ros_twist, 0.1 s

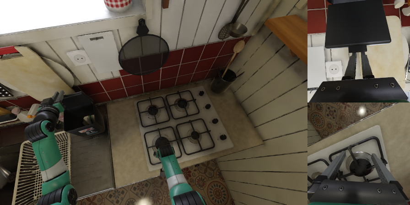R 336 -22 73, 0 0 -100, 0 100 0, 80. L 471 533 380, 77 48 -42, -53 85 0, 12. Base. Camera 261 15 924, 44 11 -89, 23 -97 0

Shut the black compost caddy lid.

right_twist: {linear: {x: 0.000, y: 0.000, z: 0.000}, angular: {x: 0.00, y: 0.00, z: 0.00}}
right_gripper: {position: 0.080}
left_twist: {linear: {x: -0.130, y: -0.080, z: -0.090}, angular: {x: 0.05, y: -0.04, z: 0.01}}
left_gripper: {position: 0.012}
cmd_vel: {linear: {x: 0.000, y: 0.000}, angular: {z: 0.00}}
